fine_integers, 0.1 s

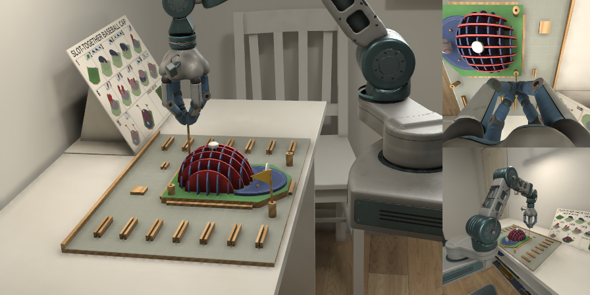R 562 25 898, 0 0 -100, 84 -55 0, 0, tips 0 -8 157, 9 0 157, 0 11 157, -11 0 157. Base. Camera -162 1407 1426, 39 -84 -36, -91 -41 -5
56229,2470,89810,27644,14904,44,17,0,-805,15683,866,0,15671,0,1112,15742,-1073,0,15731,0,0,0

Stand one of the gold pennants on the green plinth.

56170,2343,89401,27646,14899,38,0,100,-297,15429,167,-100,15289,200,-487,14856,427,-100,14831,3,1,-1
